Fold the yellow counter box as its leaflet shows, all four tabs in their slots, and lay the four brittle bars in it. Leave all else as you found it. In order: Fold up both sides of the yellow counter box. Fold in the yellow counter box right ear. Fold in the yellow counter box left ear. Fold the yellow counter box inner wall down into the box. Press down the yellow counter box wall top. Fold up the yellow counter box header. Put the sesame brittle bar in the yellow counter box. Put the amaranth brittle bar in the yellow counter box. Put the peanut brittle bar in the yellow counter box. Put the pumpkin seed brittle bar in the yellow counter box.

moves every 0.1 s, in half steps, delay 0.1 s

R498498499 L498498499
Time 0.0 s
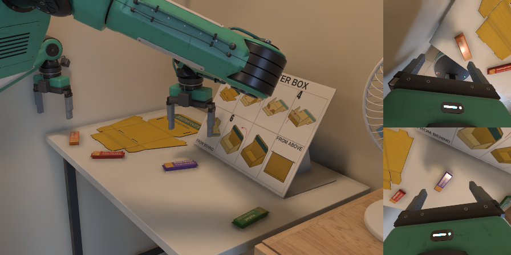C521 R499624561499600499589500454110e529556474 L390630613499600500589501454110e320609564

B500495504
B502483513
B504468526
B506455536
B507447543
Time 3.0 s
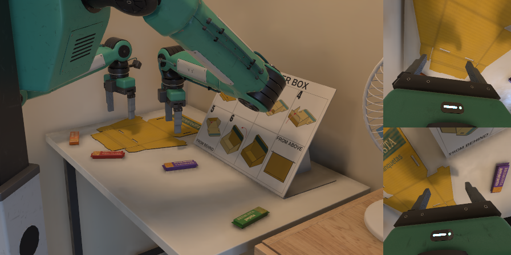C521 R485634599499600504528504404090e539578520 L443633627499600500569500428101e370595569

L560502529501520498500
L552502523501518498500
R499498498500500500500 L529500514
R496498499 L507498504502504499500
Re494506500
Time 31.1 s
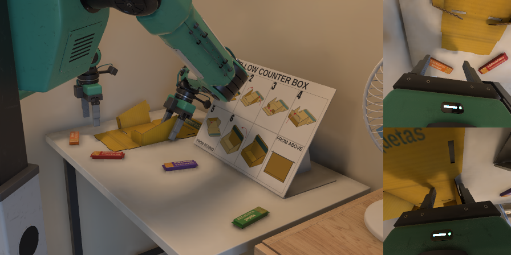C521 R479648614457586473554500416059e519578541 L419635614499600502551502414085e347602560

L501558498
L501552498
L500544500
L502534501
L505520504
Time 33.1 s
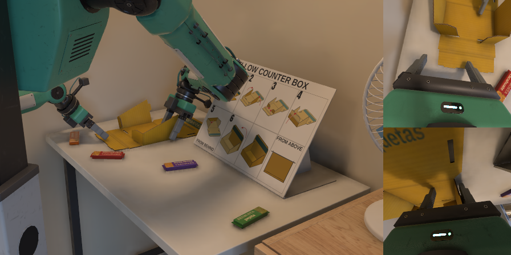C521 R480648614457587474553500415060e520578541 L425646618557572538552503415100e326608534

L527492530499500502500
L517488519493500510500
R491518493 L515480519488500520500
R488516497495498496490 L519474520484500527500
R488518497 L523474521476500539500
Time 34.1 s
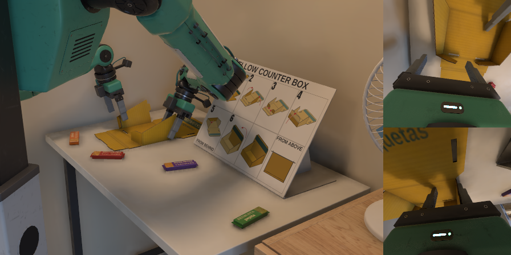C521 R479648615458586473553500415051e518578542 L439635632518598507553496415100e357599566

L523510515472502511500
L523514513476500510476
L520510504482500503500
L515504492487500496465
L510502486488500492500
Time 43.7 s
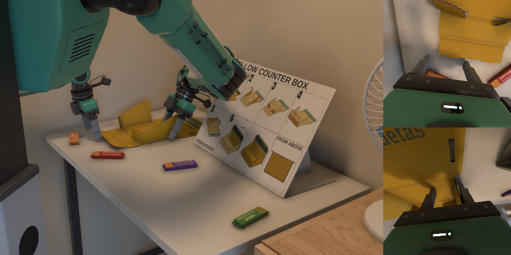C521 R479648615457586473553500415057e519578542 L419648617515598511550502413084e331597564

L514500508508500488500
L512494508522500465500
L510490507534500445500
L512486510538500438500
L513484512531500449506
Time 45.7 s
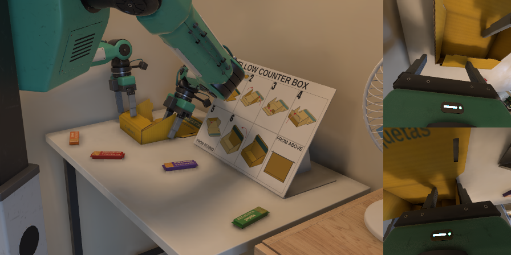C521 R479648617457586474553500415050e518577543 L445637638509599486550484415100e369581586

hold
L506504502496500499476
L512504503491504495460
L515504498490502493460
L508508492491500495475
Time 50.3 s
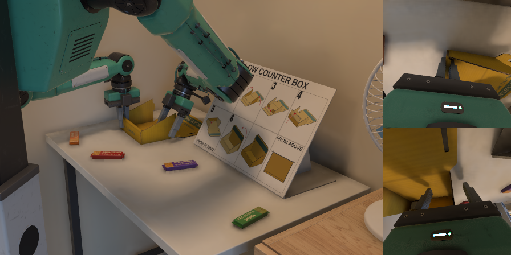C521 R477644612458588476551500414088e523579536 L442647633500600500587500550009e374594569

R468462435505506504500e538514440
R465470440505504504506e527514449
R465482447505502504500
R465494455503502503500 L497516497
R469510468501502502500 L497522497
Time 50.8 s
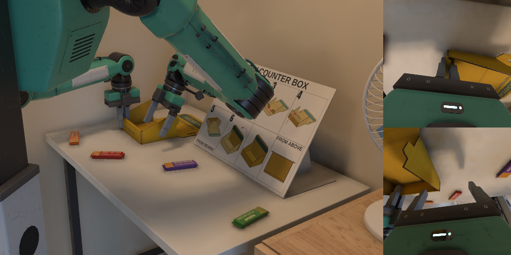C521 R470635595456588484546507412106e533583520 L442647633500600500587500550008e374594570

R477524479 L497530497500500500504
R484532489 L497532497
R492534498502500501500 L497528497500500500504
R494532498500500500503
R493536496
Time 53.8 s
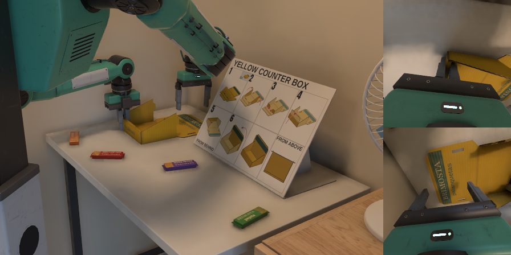C521 R502635645495600497413494451100e513566555 L442649633500600501587500550009e374594569

R500550500500498500500
R501558498 L501512498
R501550498502498499500
R501544498
R499534498
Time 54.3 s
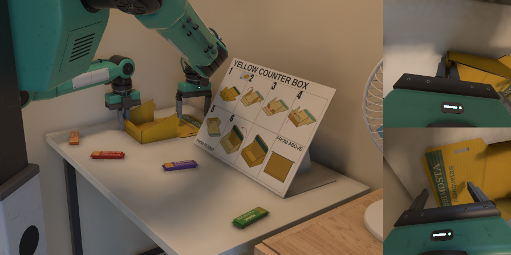C521 R502646645495600497414495450100e508567557 L442649633500600501587500550009e375594569

R495518496500500500500
R490506493
R488504490
R488502490
R491498493
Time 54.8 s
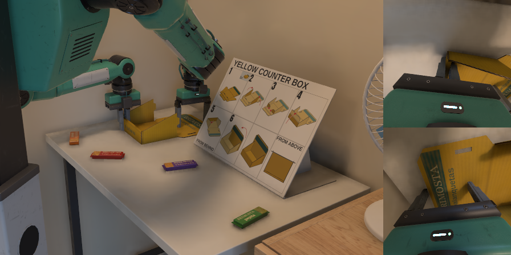C521 R501650645497600498414497450101e506568556 L442649633500600501587500550009e375594569

R493494494
R493486496
R491480495
R490470497499500504500
R489462495496500505500e504498501
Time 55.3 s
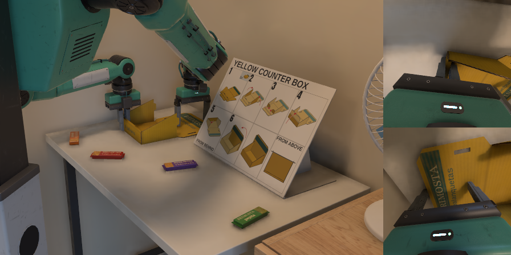C521 R501648644497600498413496450102e508568555 L442649633500600501587500549009e375594569

R485448494495498511500e506494502
R480438490494498513500
R471426486492498514500
R462420481491500516500
R449420475491498518500
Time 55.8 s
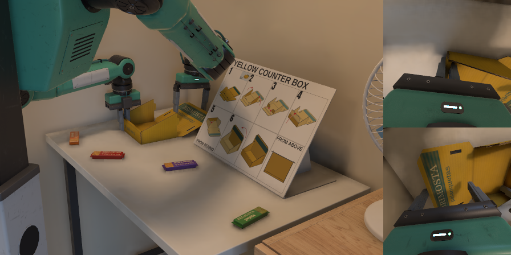C521 R499634643490599494414488451102e513567554 L442649633500600501587500549009e375594569

R438422468489498518500
R430430461488498521500
R427442458487498523466
R443464467488498521500e486514498
R462486479488498520460
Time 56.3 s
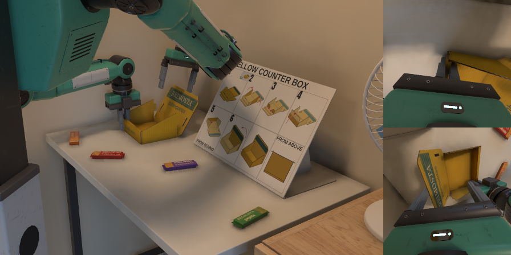C521 R485614635476596487417472452101e517567552 L442649633500600501587500549009e375594569

R475502487491498516460
R480508488495498511475
R477508487
R469508483
R468508481
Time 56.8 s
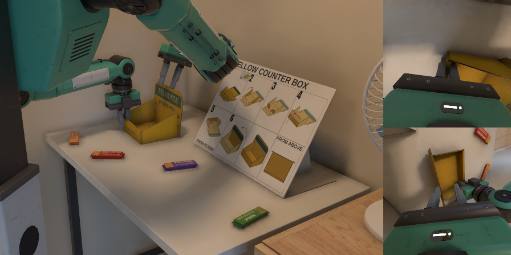C521 R479611632467593481420462453035e515569552 L442649633500600501587500549009e375594569

R473510484
R482510489
R486510492
R500512500497500503500
R510512507
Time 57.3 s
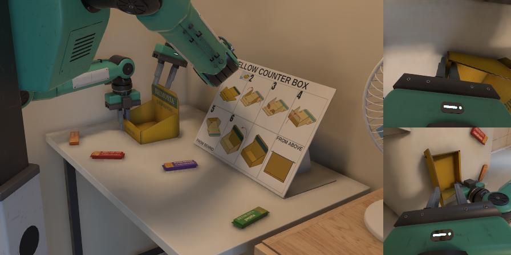C521 R475611630468593482420463453037e515571550 L442649633500600501587500549009e374594569

R511510505
hold
R502498501
hold
R500494500
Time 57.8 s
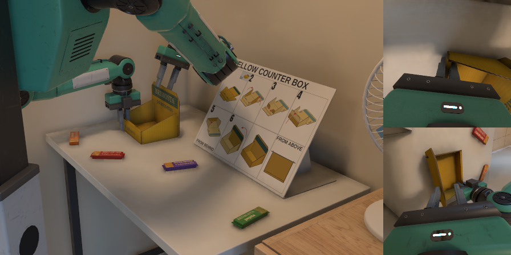C521 R477612631466592481420461454036e514570551 L443649633500600501587500550009e375594569

R501476498 L496506499
R502454494502498501500e526474505 L498502501500500500521
R511446474504488499500e554464494
R520448450507478496503e572462479 L499496498
R532454424510466494500e590456461 L497474497
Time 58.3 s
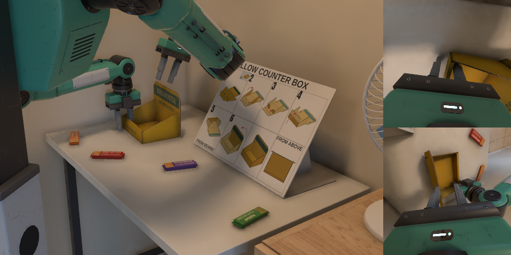C521 R478605629467593481422462450036e521566550 L443649634500600501587499549030e375594569

R535462406512458495505e600450449 L497446497
R529476392514452496500e588466438 L495422496
R514492385514448496500 L486418492501502498506
R502516384514448494500 L457442477508508494500
R494538390512448493504 L427480458516516488505e400542463
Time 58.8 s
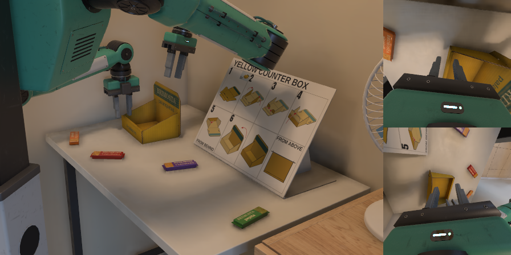C521 R486597605479596482445474420042e544557536 L442635633501600501587499549036e372593571

R499558402512450493500 L410502450516520486500
R506572414514452494500 L412506450516520486504
R514578423514454496500 L421506455516518486500
R516574428512456495504 L429506457516516488504
R514566435510460494500 L434504461513514489500
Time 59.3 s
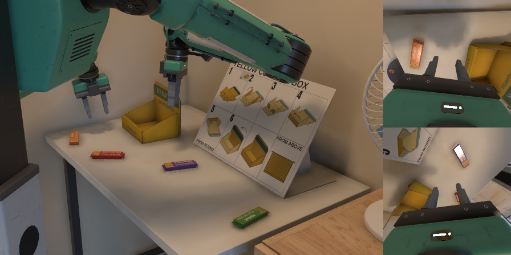C521 R487613580491599489485488402046e554561517 L421633622514598515593482533045e344603557

R513564439510464494500 L438506464512514489503
R511558445509468496500 L443504467511512491500
R510554449509470496500 L450504471510510493500
R509546455509472496500 L471502484505506495500
R507540460507476496503 L490500493
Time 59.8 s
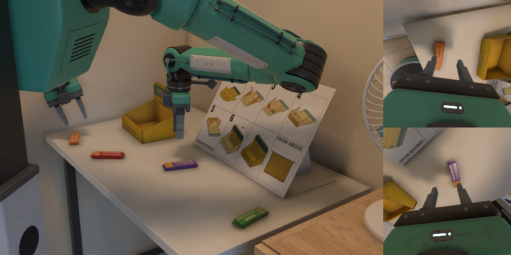C521 R491629564498600497518497402050e558562503 L406634612525594524594470519052e321604543

R505524476505486497500 L498500499500500500500
L500500500
R501498498500500500500
hold
hold
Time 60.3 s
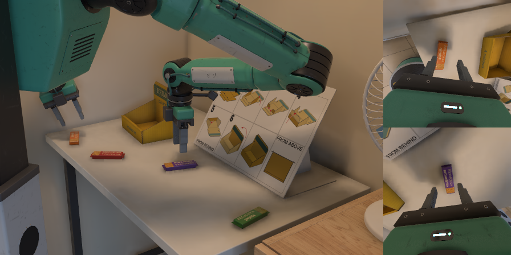C521 R492635559500600500529500404053e560562498 L405634612526594524593469518052e320604542

R498498499
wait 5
L497498497
hold
hold
hold
L502524494494500527497
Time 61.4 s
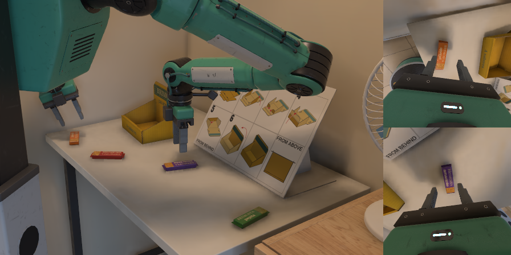C521 R492635559500600500529500404053e560562498 L405634612526594524593469518052e319604542

L502546492487500553500
L504550495489500547500
L501546496495500526497e530498525
L497540495
L496532499499500502497
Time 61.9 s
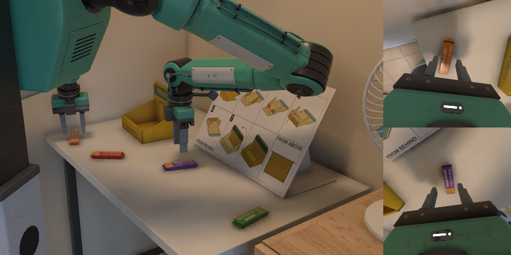C521 R492635559499600500529500404053e560562498 L405645611498598517598499519046e330604550

L498518499
L500506500500500500497
hold
L499498498500500500497
hold
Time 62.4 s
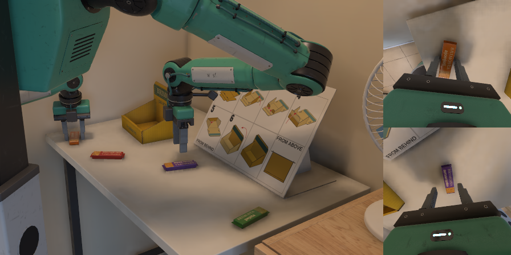C521 R492635559500600500529500404053e560562498 L405649611496598517598500519040e330604550

L499498498501500498497
hold
L498498499500500500497
hold
L498498499500502500497
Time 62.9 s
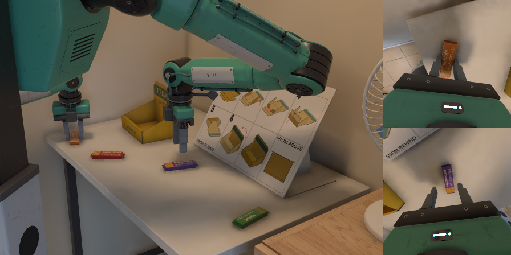C521 R492635559500600500529500404053e560562498 L405649611497599517598500519031e330604550

hold
L499500498500500500497
hold
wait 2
L498474499
L502450501500502500500
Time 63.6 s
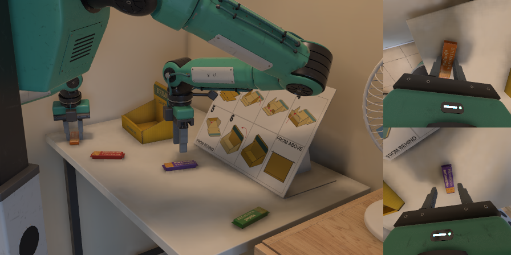C521 R492635559500600500529500404053e560562498 L405649611497599517598500519029e330604550

L518436509502514501500
L541438516500530500500
L569448528500548500500
L591458538500562500500
L601464541500570500500
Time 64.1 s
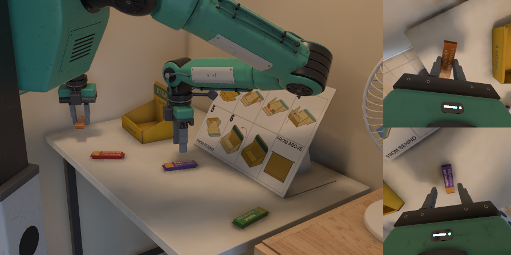C521 R492635559500600500529500404053e560562498 L413635614500598517600500498029e335601559

L598464542501570498500
L593470545501568498500
L586476547501566498500
L578478547501562498500
L570480545502556499500
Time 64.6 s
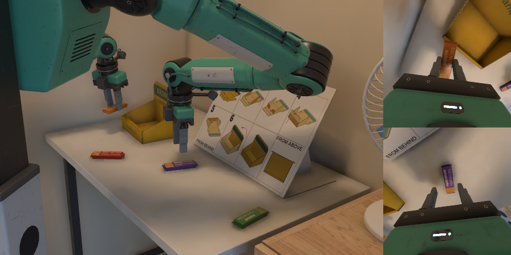C521 R492635559500600500529500404053e560562498 L439627627510599513579500439029e352590578

L566478539502552499500
L557478533500544500500
L532484517500526500500
L511492505
hold
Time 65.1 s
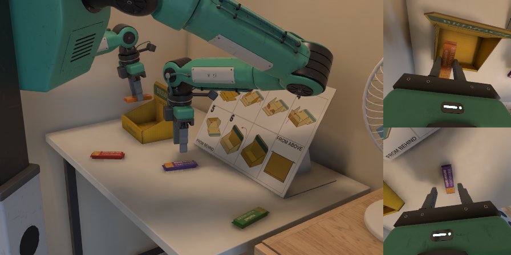C521 R492635559500600500529500404053e560562498 L455623637515599508547500412029e366579588

L497498497501500498500
hold
L500502500
L507520504
L514542508
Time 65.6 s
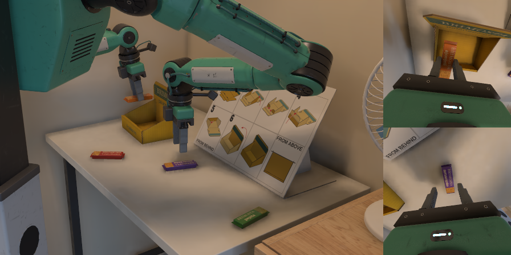C521 R492635559500600500529500404053e560562498 L456623637516598508547500412029e366580588

L516556509500498500500
L514556508
L509554505
L503550503
L500544500
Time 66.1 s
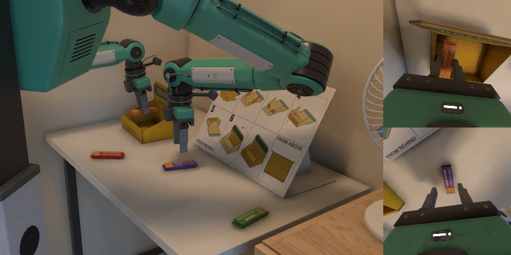C521 R492635559500600500529500404053e560562498 L460637639515599508548500412029e372581585

L498538499
L498532499
L497526497
L497512497
hold
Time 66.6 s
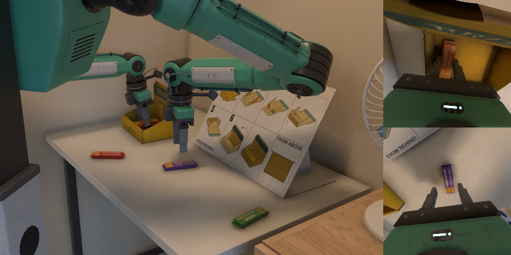C521 R492635559500600500529500404053e560562498 L460647639515598508547500412029e375583583

L498496499
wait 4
L498496499
hold
hold
hold
R500522494500500500497 L499498498500500500506
R499546489 L499494498
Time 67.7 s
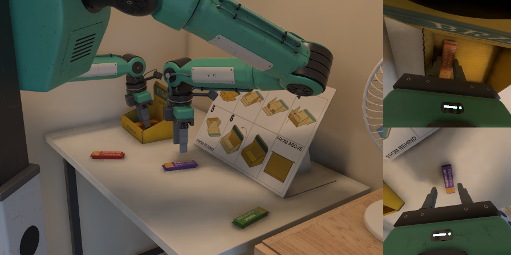C521 R492635559500600500529500404053e560562498 L460648639515598508547500412029e375583583

R498554491501500498496 L496474499
R497548495 L496450499e487488515
R497540497500500500500 L494430498e484482520
R498530499500500500497 L490420493
R498516499 L480412476501504498500
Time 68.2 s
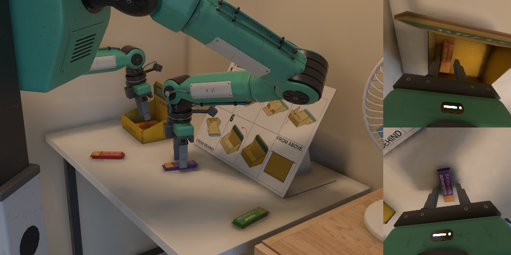C521 R492648558500600500529500404046e557566497 L460639639515598508548500412035e372581585

R499506498500500500497 L471420454501510498504
L465456426501518498500
R498498499500500500497 L463494402501524496503
L461518387501528496500
R498498499500500500497 L463520390499528496503
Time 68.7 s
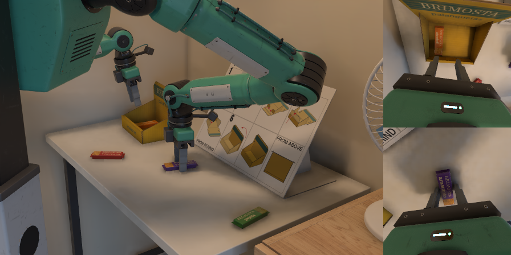C521 R492650557500600500529500404037e557567497 L453624624518598507537500407043e358584584

L463522394499526496500
R498498499502500499497 L466520401501526496500
L467520403501524498500
R498498499500500500497 L471518413499522498505
L473516420499520498500
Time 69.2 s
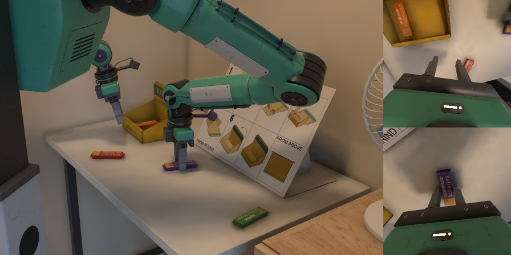C521 R492650558500600501529500404031e557567497 L444629597523597504514500401046e343592575

R498498499500500500497 L475514426499518496500
L478512431501518496500
L478510444501514498500
L487504465500508500500
hold
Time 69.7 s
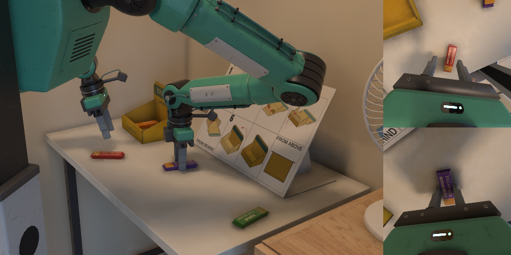C521 R492650558500600500529500404029e557567497 L438633579526597500498500400051e333595568

hold
hold
hold
hold
R499476498
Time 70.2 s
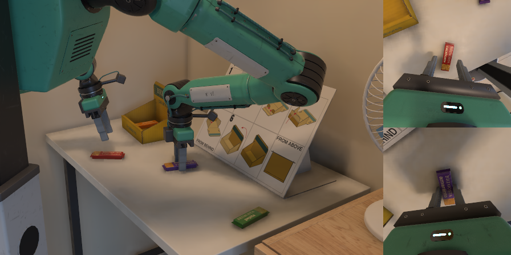C521 R492650558500600500529500404029e557567497 L438633577526597499496500400051e333595568

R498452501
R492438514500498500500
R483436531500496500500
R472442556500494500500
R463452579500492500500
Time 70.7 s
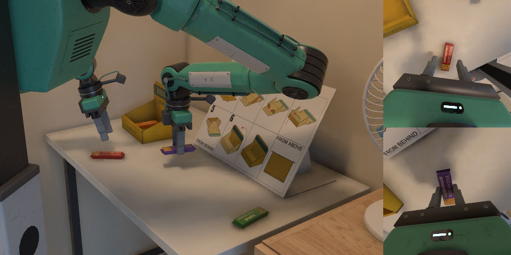C521 R490637562500600500531500405029e558564500 L438633577526597499496500400051e333595568

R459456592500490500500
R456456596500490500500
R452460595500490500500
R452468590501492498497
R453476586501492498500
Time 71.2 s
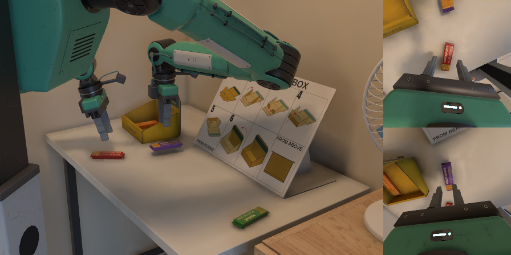C521 R479626587500600500539500408027e548565522 L438633577526597499496500400051e333595568

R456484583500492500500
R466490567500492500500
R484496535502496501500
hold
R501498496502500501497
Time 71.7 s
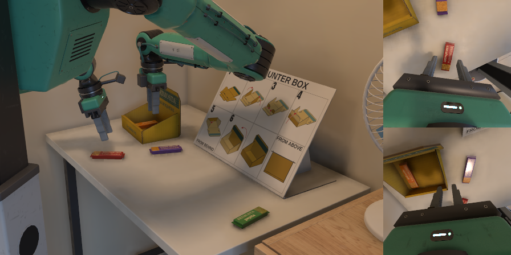C521 R471624604500600500544500410024e536565538 L438633578526597499496500400051e333595568

hold
hold
R509508476500508500507
R521518454500514500516
R528530439500518500500
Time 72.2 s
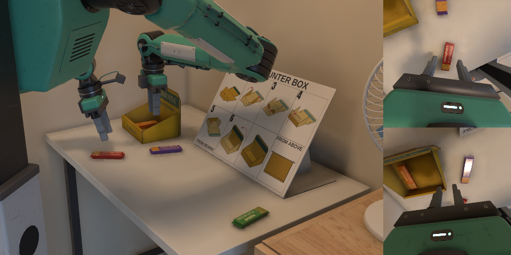C521 R472625601500600500541500409036e537565537 L437634578526597499496500400051e333595568

R529538440500520500506
R527546447500520500500
R526548460500518500503
R519550470500514500500
R512550479500508500500
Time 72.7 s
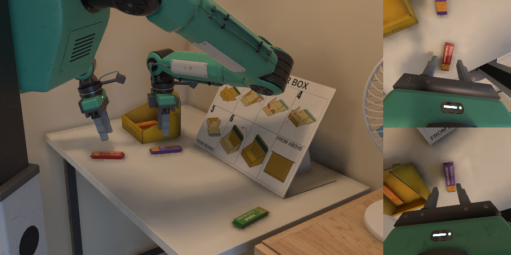C521 R480636588500600500525500403046e544569523 L438633577526597499496500400051e333595568

R506548487500504500500
R501542496
R498536499
R500528500501500498497
R501516498
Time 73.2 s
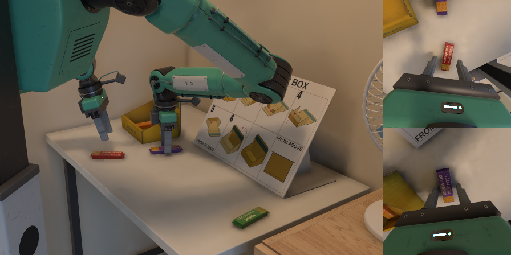C521 R481648586500600500522500402046e543573520 L438633577526597499496500400051e333595568

R499504498500500500497
hold
R498498499500500500497
hold
R498498499500500500497
